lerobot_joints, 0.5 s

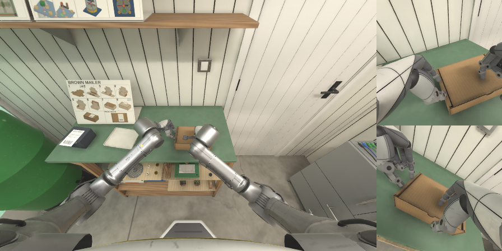R joints 20 13 -44 113 -3 -90 58, 561 -40 84, 0 14 -99, 100 -6 -1, 29, tips 13 19 134, 16 81 135, 6 47 80, -11 44 71. L joints 20 25 -35 112 22 -68 55, 608 83 88, -2 -43 -90, -100 5 0, 16, tips 15 -30 134, 15 -78 137, 7 -46 80, -11 -43 71. Torso joints 859. Base. Head 0 48. Camera 134 1 696, 67 0 -74, 0 -100 0
{"right_j1.pos": 20.5, "right_j2.pos": 13.0, "right_j3.pos": -43.8, "right_j4.pos": 112.9, "right_j5.pos": -2.5, "right_j6.pos": -90.1, "right_j7.pos": 58.3, "right_grip.pos": 28, "right_thumb_x.pos": 13.3, "right_thumb_y.pos": 18.6, "right_thumb_z.pos": 134.2, "right_index_x.pos": 16.2, "right_index_y.pos": 80.8, "right_index_z.pos": 134.6, "right_middle_x.pos": 6.4, "right_middle_y.pos": 46.8, "right_middle_z.pos": 80.4, "right_ring_x.pos": -10.8, "right_ring_y.pos": 43.5, "right_ring_z.pos": 71.3, "left_j1.pos": 20.3, "left_j2.pos": 24.9, "left_j3.pos": -34.7, "left_j4.pos": 111.6, "left_j5.pos": 22.0, "left_j6.pos": -68.0, "left_j7.pos": 55.0, "left_grip.pos": 15, "left_thumb_x.pos": 15.2, "left_thumb_y.pos": -30.4, "left_thumb_z.pos": 134.2, "left_index_x.pos": 14.9, "left_index_y.pos": -77.8, "left_index_z.pos": 136.9, "left_middle_x.pos": 6.6, "left_middle_y.pos": -46.5, "left_middle_z.pos": 79.8, "left_ring_x.pos": -10.7, "left_ring_y.pos": -43.2, "left_ring_z.pos": 71.2, "t1.pos": 858.8, "forward.pos": 0.0, "left.pos": 0.0, "turn_left.pos": 0.0, "pan.pos": 0.0, "tilt.pos": 47.9}

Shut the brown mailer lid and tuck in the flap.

{"right_j1.pos": 21.4, "right_j2.pos": 12.6, "right_j3.pos": -43.2, "right_j4.pos": 114.4, "right_j5.pos": -1.9, "right_j6.pos": -92.5, "right_j7.pos": 57.8, "right_grip.pos": 32, "right_thumb_x.pos": 13.3, "right_thumb_y.pos": 17.1, "right_thumb_z.pos": 134.2, "right_index_x.pos": 16.9, "right_index_y.pos": 85.7, "right_index_z.pos": 135.1, "right_middle_x.pos": 6.3, "right_middle_y.pos": 47.0, "right_middle_z.pos": 80.4, "right_ring_x.pos": -10.8, "right_ring_y.pos": 43.6, "right_ring_z.pos": 71.3, "left_j1.pos": 20.4, "left_j2.pos": 24.7, "left_j3.pos": -35.1, "left_j4.pos": 110.7, "left_j5.pos": 22.4, "left_j6.pos": -68.4, "left_j7.pos": 55.0, "left_grip.pos": 17, "left_thumb_x.pos": 14.2, "left_thumb_y.pos": -26.4, "left_thumb_z.pos": 134.2, "left_index_x.pos": 15.9, "left_index_y.pos": -74.7, "left_index_z.pos": 135.4, "left_middle_x.pos": 6.5, "left_middle_y.pos": -46.5, "left_middle_z.pos": 79.9, "left_ring_x.pos": -10.7, "left_ring_y.pos": -43.2, "left_ring_z.pos": 71.3, "t1.pos": 859.0, "forward.pos": 0.0, "left.pos": -0.1, "turn_left.pos": 0.0, "pan.pos": 0.0, "tilt.pos": 47.9}
